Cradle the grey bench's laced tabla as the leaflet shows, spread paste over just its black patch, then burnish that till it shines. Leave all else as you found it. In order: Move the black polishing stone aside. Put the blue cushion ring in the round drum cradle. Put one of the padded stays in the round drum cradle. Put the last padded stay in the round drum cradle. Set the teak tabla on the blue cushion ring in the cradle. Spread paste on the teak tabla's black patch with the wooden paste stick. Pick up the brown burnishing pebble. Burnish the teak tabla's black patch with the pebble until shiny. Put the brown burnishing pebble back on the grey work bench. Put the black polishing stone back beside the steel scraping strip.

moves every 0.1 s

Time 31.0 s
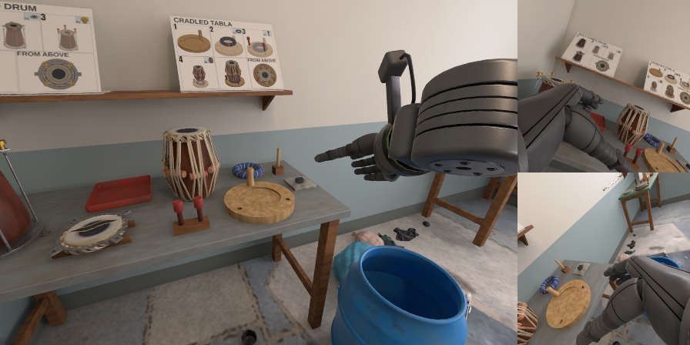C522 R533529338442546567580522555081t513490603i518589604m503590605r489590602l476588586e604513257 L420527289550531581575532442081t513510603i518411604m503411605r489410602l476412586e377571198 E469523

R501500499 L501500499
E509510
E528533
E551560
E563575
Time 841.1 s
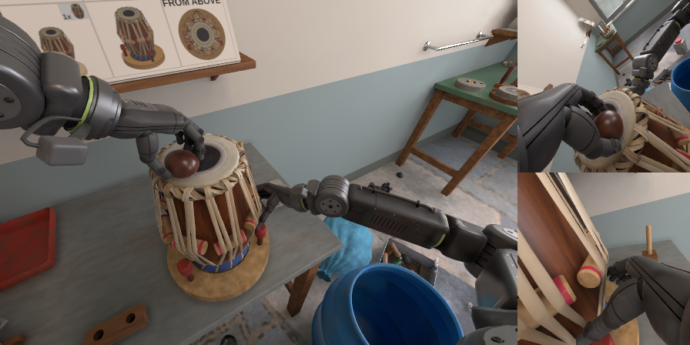C542 R494609336424557469462500593081t513490603i518589604m503590605r490590602l476588585e603586293 L470553315510599511430515430042t512487604i518433605m504432606r489438602l477438591e386542266 E486543

L527502526
L532503531
L511503509
L485503483
L471502471
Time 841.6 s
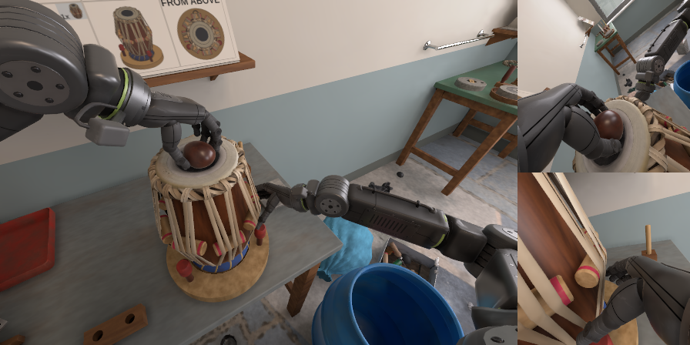C542 R494609336424557469462500593081t513490603i518589604m503590605r490590602l476588585e602586292 L474553319510599510430514430042t512487604i518433605m504432606r489438602l477438591e390541272 E486543

L475503475
L498503498
L520503519
L524503523
L514503513
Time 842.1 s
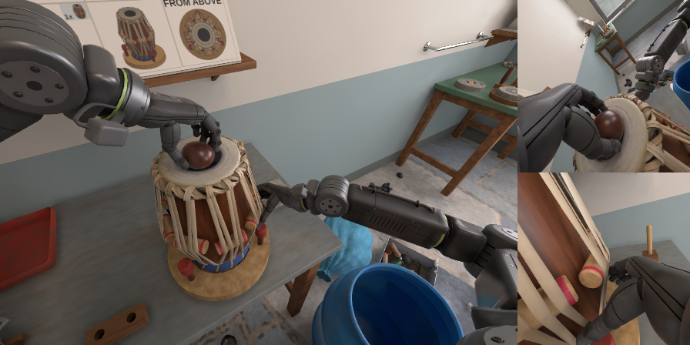C542 R494609336424557469462500593081t513490603i518589604m503590605r490590602l476588585e603586293 L475553321510599510430514430042t512487604i518433605m504432606r489438602l477438591e391542273 E486543

L491503490
L475503474
L479502479
L496502496
L519502518
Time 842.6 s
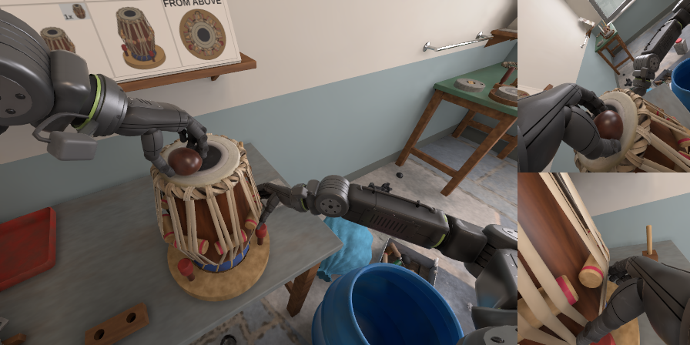C542 R494609336424557469462500593081t513490603i518589604m503590605r490590602l476588585e603586293 L471553317510599510430515430042t512487604i518434605m504432606r489438602l477438591e387543269 E486543

L531503530
L517503515
L493503492t504467490m500513497
L472503472
L468502468
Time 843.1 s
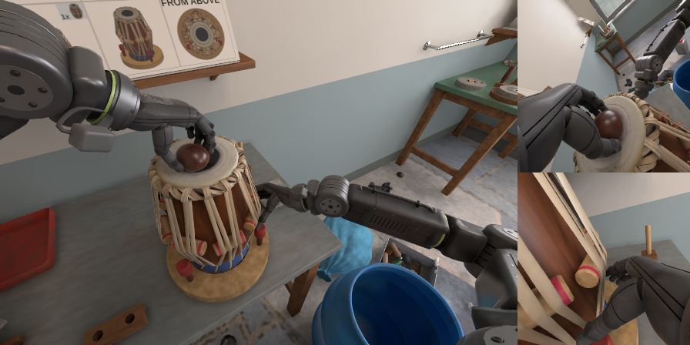C542 R494609336424557469462500593081t513490603i518589604m503590605r490590602l476588585e602586292 L472553317510599510430515430042t513487604i518433605m503432606r489438602l477438591e389543271 E486543

L488502488
L514503513
L528503527
L525503523
L501503500
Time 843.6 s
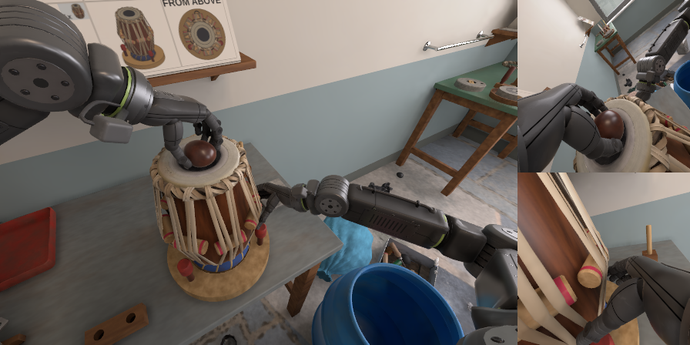C542 R494609336424557469462500593081t513490603i518589604m503590605r490590602l476588585e602586293 L476553322510599510430514430042t514488604i518434605m503433605r489439602l477438591e391543274 E486543

L480503479
L476503475
L486502485
L508502508
L524503524t501467490r501503500
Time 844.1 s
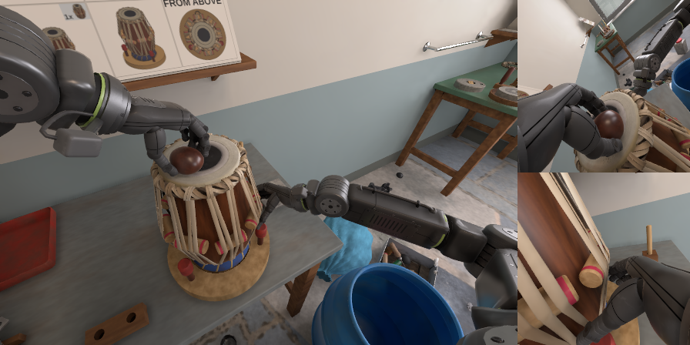C542 R494609336424557469462500593081t513490603i518589604m503590605r490590602l476588585e603586293 L472553319510599510430514430042t514487604i518433605m503433605r489439602l477438591e388544270 E486543

L520503519
L503503502
L480502480
L469502469
L483502482
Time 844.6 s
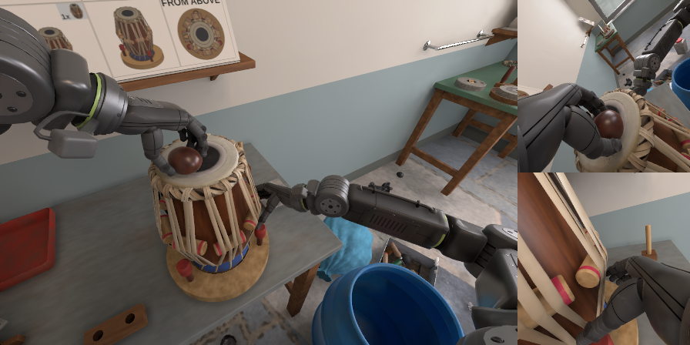C542 R494609336424557469462500593081t513490603i518589604m503590605r490590602l476588585e602586292 L470553317510599510430514430042t513487604i518433605m503432605r489438603l477438591e387544269 E486543

L506502506
L527503526t500467490r501504499
L532503530
L511503509
L486503484
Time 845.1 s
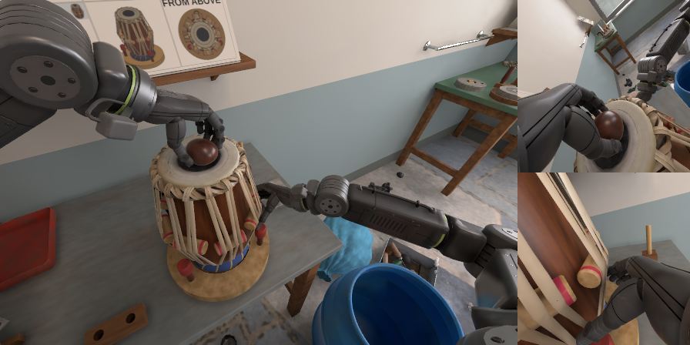C542 R494609336424557469462500593081t513490603i518589604m503590605r490590602l476588585e602586292 L476553322510599510430514430042t512487604i518434605m503432605r489438602l477438591e392544275 E486543

L472503472
L475503475
L498502498
L519502519
L524503523
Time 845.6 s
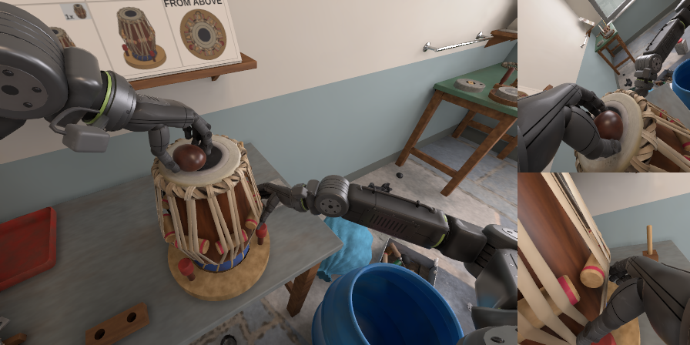C542 R494609336424557469462500593081t513490603i518589604m503590605r490590602l476588585e603586293 L473553320510599510430514430042t511488604i518434605m503432605r490438602l477438591e389545272 E486543

L514503512
L491503489
L474503474
L479503480
L496502496t503467490r500504499
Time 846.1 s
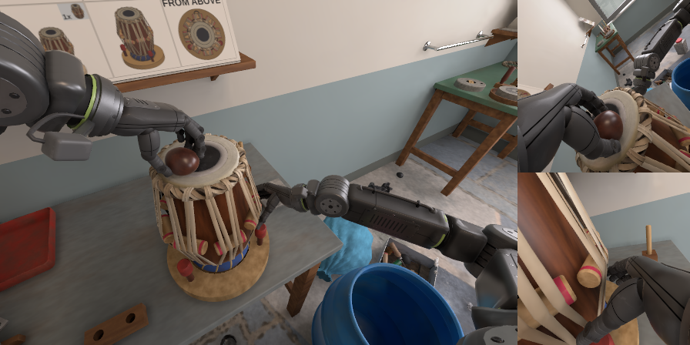C542 R494609336424557469462500593081t513490603i518589604m503590605r490590602l476588585e603586293 L470553316510599511430515430042t511487604i518434605m503432605r490438602l477438591e387546269 E486543

L519502519
L531503530
L517503516
L493503491
L472502471
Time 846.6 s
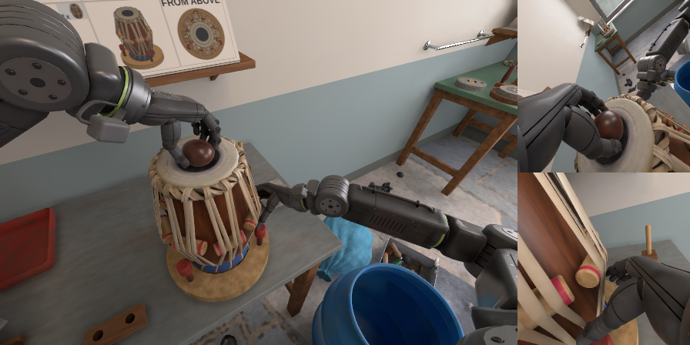C542 R494609336424557469462500593081t513490603i518589604m503590605r490590602l476588585e602586292 L474553320510599510430514430042t512487604i518434605m503432605r489438602l477438591e391545274 E486543

L468503467
L488503488
L514502514
L528503527
L525503524
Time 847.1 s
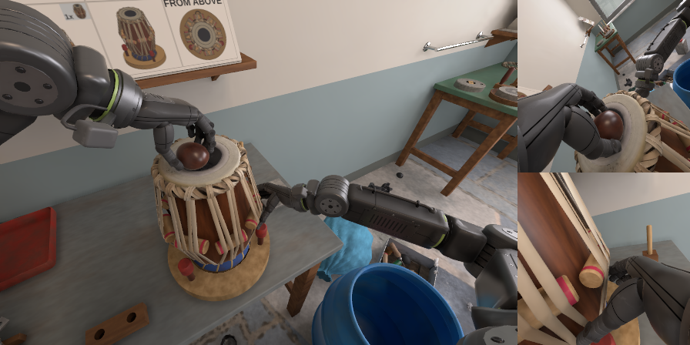C542 R494609336424557469462500593081t513490603i518589604m503590605r490590602l476588585e603586293 L474553321510599510430514430042t512488604i518434605m503432605r489438602l477438591e390546273 E486543

L501503500
L479502478
L475502474
L485502485
L509503509
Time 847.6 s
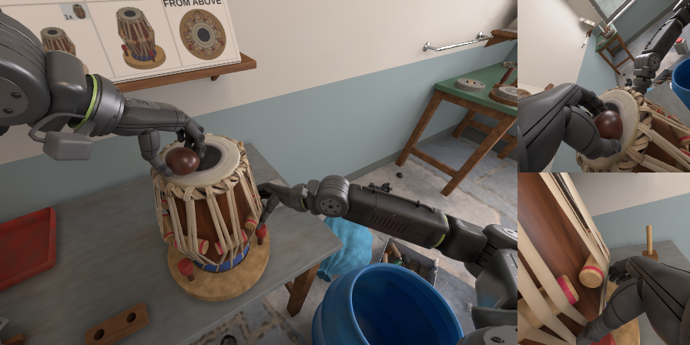C542 R494609336424557469462500593081t513490603i518589604m503590605r490590602l476588585e603586293 L470553317510599511430515430042t512488604i518434605m503432605r489438602l477438591e387547270 E486543

L525503525
L521503519
L503503502t504466489m501512497r501503500
L480503479
L469503468
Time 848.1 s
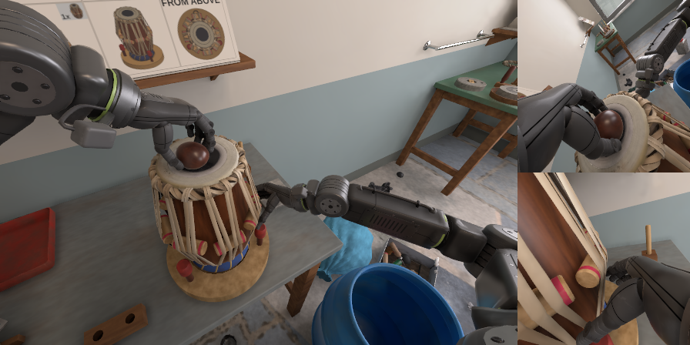C542 R494609336424557469462500593081t513490603i518589604m503590605r490590602l476588585e602586292 L471553319510599510430514430042t513487604i518433605m503432605r489438602l477438591e390547273 E486543

L482503482t503468490
L504502504
L515502515
hold
L506503504
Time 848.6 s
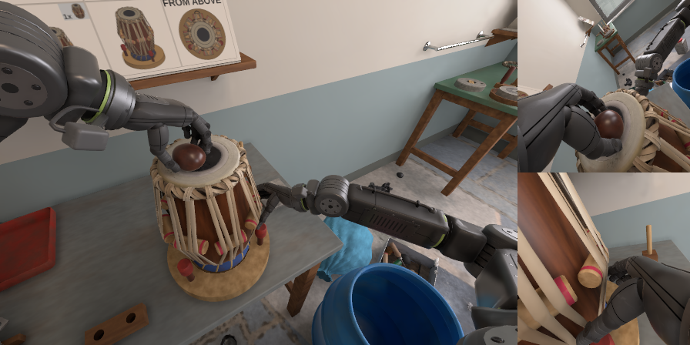C542 R494609336424557469462500593081t513490603i518589604m503590605r490590602l476588585e602586293 L472553319510599510430514430042t514487604i518433605m503432605r489438602l477438591e389547272 E486543

hold
hold
L503503501
L513502512
L520503519
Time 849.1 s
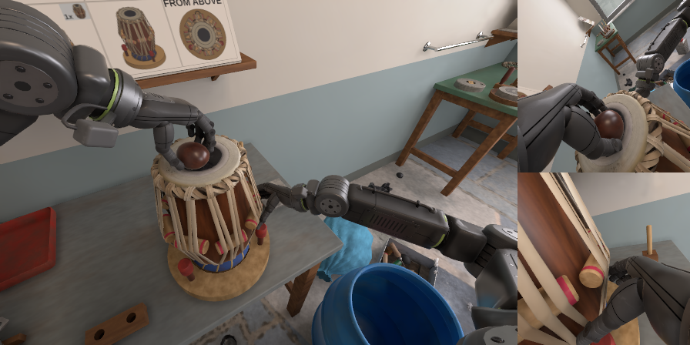C542 R494609336424557469462500593081t513490603i518589604m503590605r490590602l476588585e603586293 L474553322510599510430514430042t514487604i518433605m503432605r489439602l477438591e391547274 E486543

L507503506
L485503484t500467490r501504499
L472503472
L475502474
L497502497
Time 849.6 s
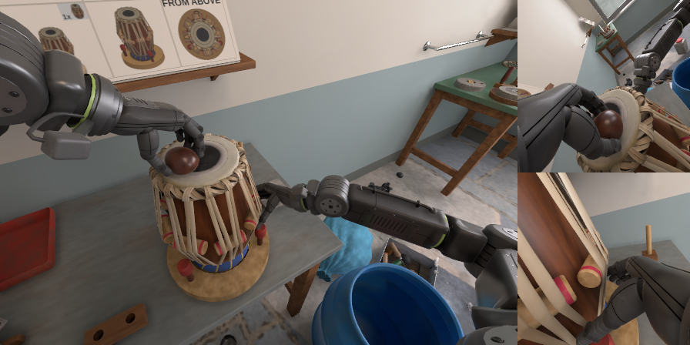C542 R494609336424557469462500593081t513490603i518589604m503590605r490590602l476588585e603586293 L469553316510599511430515430042t512487604i518433605m503432605r489438602l477438591e387548270 E486543

L519503519
L525503524
L515503514
L491503490
L474503473
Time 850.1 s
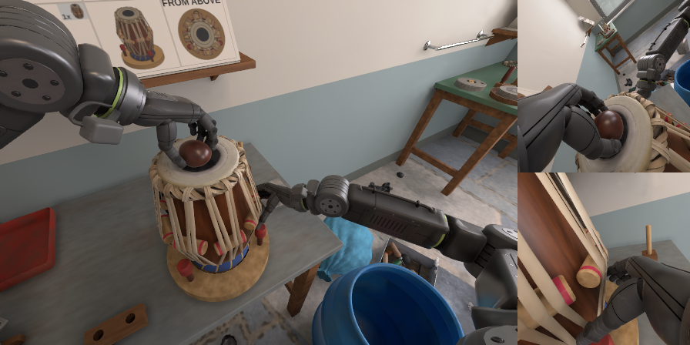C542 R494609336424557469462500593081t513490603i518589604m503590605r490590602l476588585e602586292 L474553321510599510430514430042t512487604i518434605m503432605r490438602l477438591e391547274 E486543

L479503478
L496502496
L520502520
L533503532
L519503517
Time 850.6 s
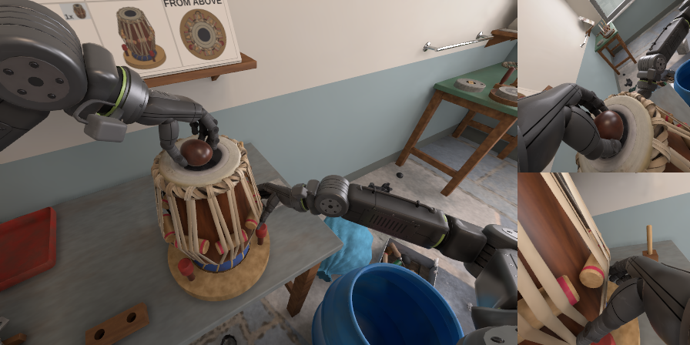C542 R494609336424557469462500593081t513490603i518589604m503590605r490590602l476588585e603586293 L475553324510599509430514430042t512488604i518434605m503432605r490438602l477438591e392548276 E486543

L494503491
L471502470
L465502465
L487502487
L515502515t503467490r500504500
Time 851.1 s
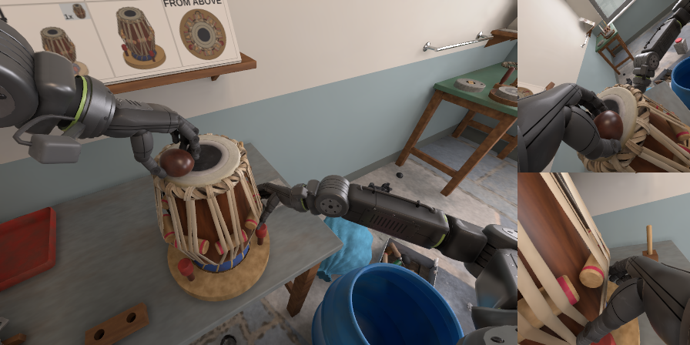C542 R494609336424557469462500592081t513490603i518589604m503590605r490590602l476588585e603586293 L468553316510599511430515430042t512488604i518434605m503432605r490438602l477438591e387549269 E486543

L531503531
L529503527
L503503501
L478502477
L472503472
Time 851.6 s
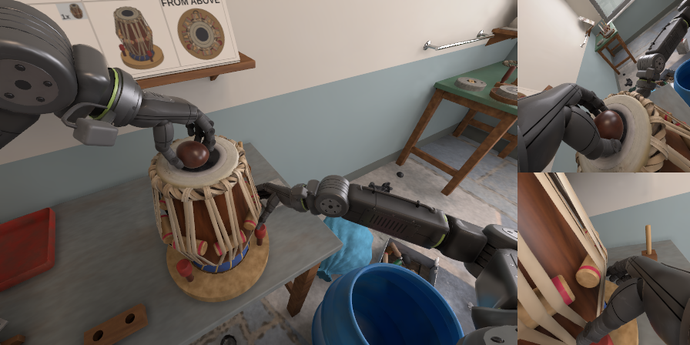C542 R494609336424557469462500593081t512489603i518589604m503590605r490590602l476588585e602586292 L471553319510599510430514430042t512487604i518434605m503432605r489438603l477438591e391548274 E486543

L482503482
L507502507
L526503526
L525503524
L510503508
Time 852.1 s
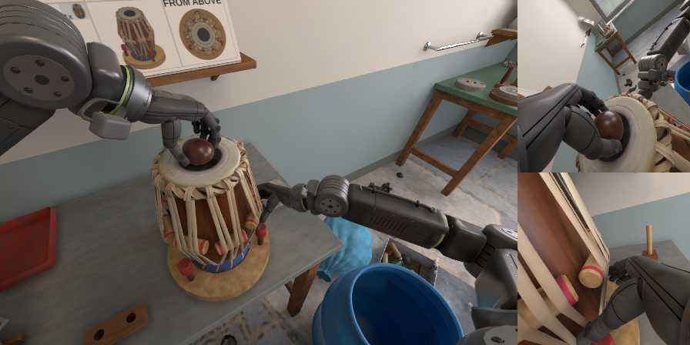C542 R494609336424557469462500593081t512489603i518589604m503590605r490590602l476588585e603586293 L475553323510599510430514430042t512488604i518434605m503433605r489439603l477438591e393549277 E486543

L485503484
L469502469
L477503477
L497502496
L522502522
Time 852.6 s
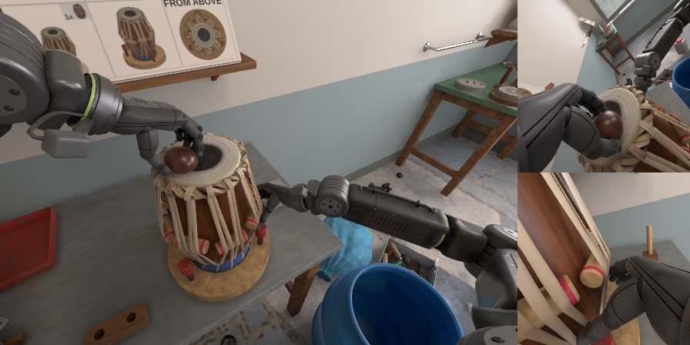C542 R494609336424557469462500593081t512489603i518589604m503590605r490590602l476588585e603586293 L470553318510599510430515430042t512488604i518434605m503432605r489438603l477438591e388550271 E486543

L535502534
L522503520
L497503495
L470502470
L461502461
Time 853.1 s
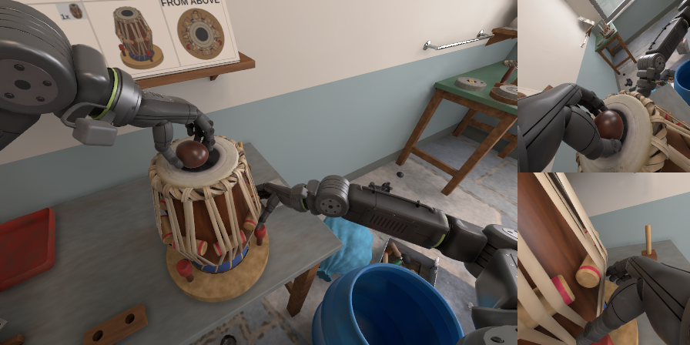C542 R494609336424557469462500593081t512489603i518589604m503590605r490590602l476588585e602586292 L471553319510599510430514430042t512487604i518434605m503432605r489438603l477438591e391549274 E486543

L480502480
L509503509
L535503533
L542503540
L519503517
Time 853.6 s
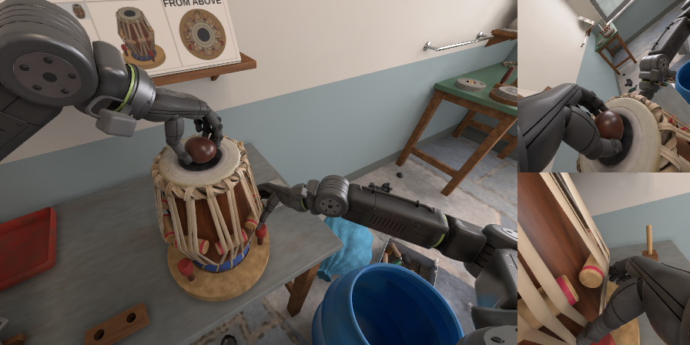C542 R494609336424557469462500593081t512489603i518589604m503590605r490590602l476588585e602586293 L477553326510599509430514430042t512488604i518434605m503433605r489439603l477438591e395549278 E486543

L488503486
L463502463
L458502458
L482502483
L515502514
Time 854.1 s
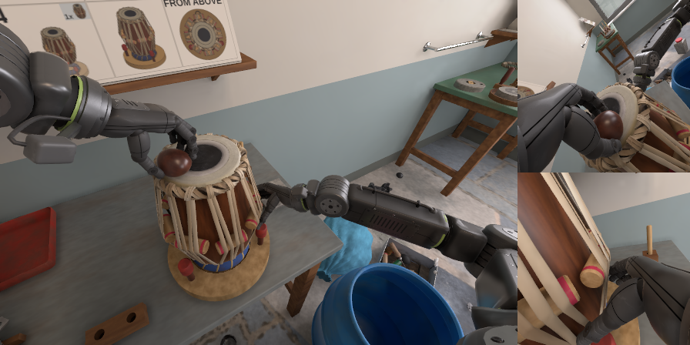C542 R494609336424557469462500593081t512489603i518589604m503590605r490590602l476588585e603586293 L467553317510599511430515430042t512488604i518434605m503432605r489438603l477438591e387551270 E486543

L539503537
L542503540
L516503514
L484503483
L462503462
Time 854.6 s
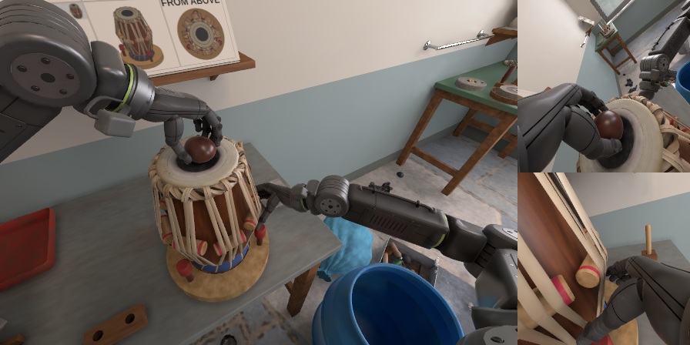C542 R494609336424557469462500593081t512489603i518589604m503590605r490590602l476588585e602586292 L473553322510599510430514430042t512487604i518434605m503432605r489438603l477438591e394550277 E486543

L459502459
L484502484
L516502515
L539503538
L543503541
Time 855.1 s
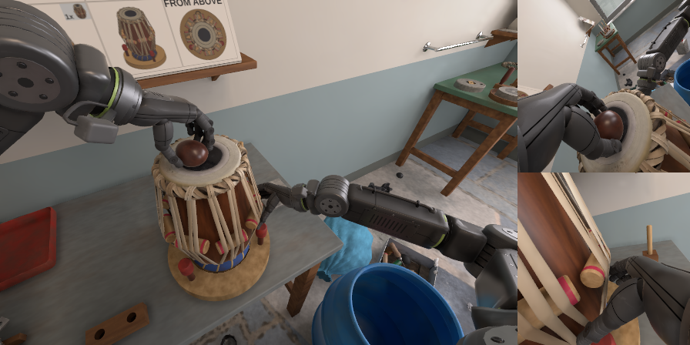C542 R494609336424557469462500593081t512489603i518589604m503590605r490590602l476588585e603586293 L474553324510599510430514430042t512488604i518434605m503432605r489438603l477438591e393551276 E486543

L517503514
L485503483
L460503460
L456502456
L482502482
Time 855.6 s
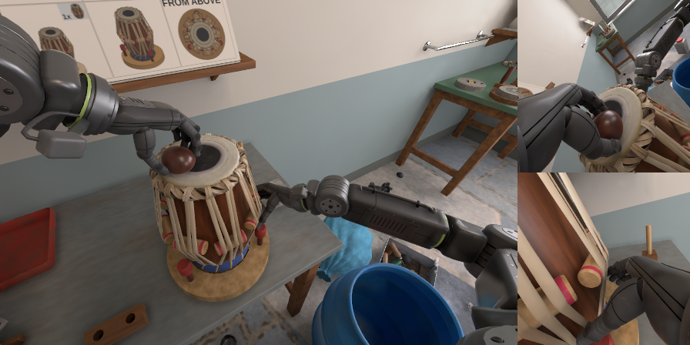C542 R494609336424557469462500592081t512489603i518589604m503590605r490590602l476588585e603586293 L467553316510599511430515430042t512487604i518434605m503432605r489438603l477438591e388552271 E486543

L515502514
L540502539
L546503544i499518496m501510498r501502499
L521503518
L489503487
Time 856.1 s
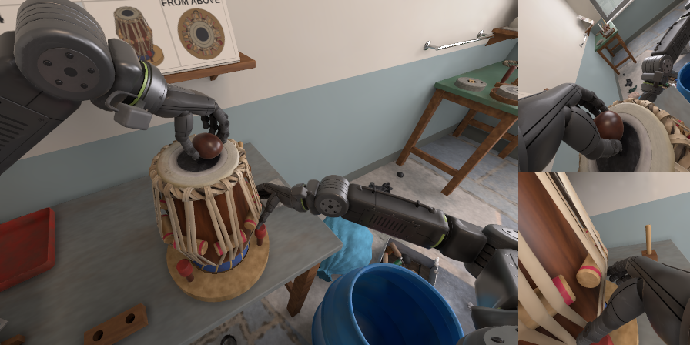C542 R494609336424557469462500593081t512489603i518589604m503590605r490590602l476588585e602586292 L477553326510599509430513430042t512488604i518434605m504432605r489438602l477438591e397551280 E486543

L462502462r501505499
L455502456
L477502478
L508503507
L534503532
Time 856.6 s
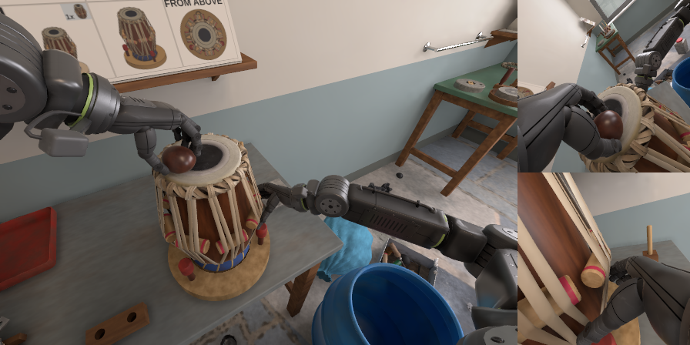C542 R494609336424557469462500593081t512489603i518589604m503590605r490590602l476588585e603586293 L469553319510599510430515430042t513487604i518434605m504432605r489438602l477438591e389553272 E486543

L542503540
L523503521
L499503498
L488503487
hold
